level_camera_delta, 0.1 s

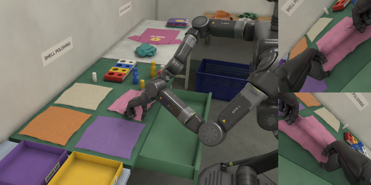R 68 757 1263, -2 100 0, -96 -2 29, 26, tips 15 25 125, 21 64 126, 4 68 126, -12 64 122, -28 69 109. L -15 757 1088, -1 100 0, 85 1 -53, 31, tips 15 -20 125, 21 -66 125, 4 -67 126, -13 -65 122, -28 -67 109. Base. Camera 1553, -1 50 87, 100 1 0

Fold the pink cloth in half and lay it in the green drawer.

R498503502500500500488t500507499i500494499m500493499r500494500l500494500 L497503501500500500487t500491499i500505500m500505500r500506500l500505500 B500500500
